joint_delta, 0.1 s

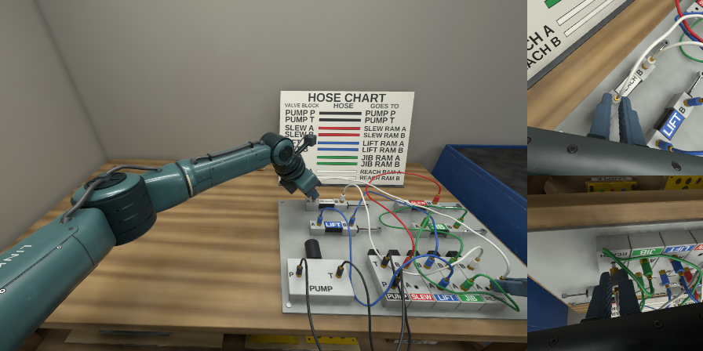R joints 100 117 -108 131 77 -49 5, 344 -433 951, 58 11 -81, -19 98 0, 10. L joints 81 -1 -84 53 85 -53 -8, 609 -134 951, 29 -52 -80, -87 -49 0, 11. Torso joints 398. Base. Head 0 34. Camera 117 0 1344, 83 0 -56, 0 -100 0

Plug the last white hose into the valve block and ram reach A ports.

R504494488495492507504490 L497498499495500501497489 T502 B500500500
